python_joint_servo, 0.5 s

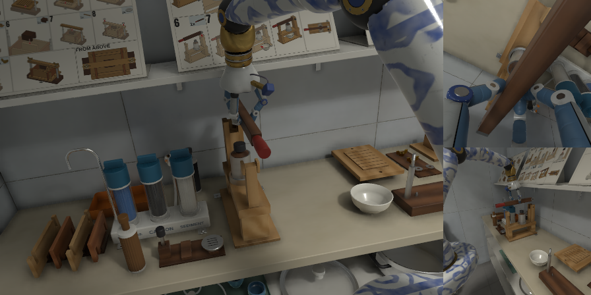R joints -30 29 -14 73 1 66 -68, 599 182 303, 23 -2 -97, 7 100 -1, 15, tips 0 -25 146, 7 8 142, -6 8 142. Torso joints 535. Camera -132 354 585, 89 -14 -43, -20 -97 -11
arm.servo_j([-0.529, 0.498, -0.244, 1.279, 0.022, 1.159, -1.186])
arm.gripper.move(0.015)
arm.move_thumb(0.000, -0.025, 0.146)
arm.move_index(0.007, 0.008, 0.142)
arm.move_middle(-0.006, 0.008, 0.142)
torso.move(0.535)

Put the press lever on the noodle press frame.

arm.servo_j([-0.538, 0.528, -0.237, 1.238, 0.024, 1.171, -1.169])
arm.gripper.move(0.000)
arm.move_thumb(0.000, 0.009, 0.126)
arm.move_index(0.005, -0.014, 0.133)
arm.move_middle(-0.005, -0.015, 0.134)
